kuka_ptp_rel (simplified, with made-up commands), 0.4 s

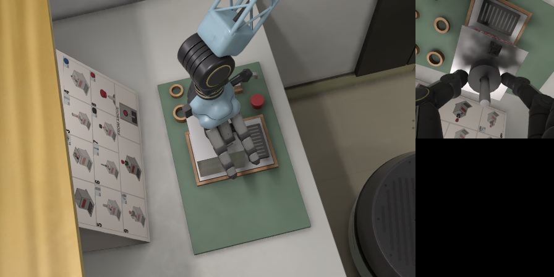R joints 25 62 37 94 -52 43 -87, 767 11 172, 0 0 -100, -57 82 0, 50, tips 0 -38 176, 30 123 158, 0 35 178, -30 125 157. Torso joints 772. Camera 670 555 1307, 9 -41 -91, -100 -6 -7

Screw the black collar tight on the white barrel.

PTP_REL {A1 -5.25, A2 -2.86, A3 -7.99, A4 0.00, A5 9.47, A6 -4.27, A7 34.54}
GRIP(29.4)
SET_thumb({thumb_x 0.0, thumb_y 30.7, thumb_z -12.0})
SET_index({index_x 0.0, index_y -9.9, index_z 8.4})
SET_middle({middle_x 0.0, middle_y -45.1, middle_z -21.1})
SET_ring({ring_x 0.0, ring_y -6.9, ring_z 5.9})
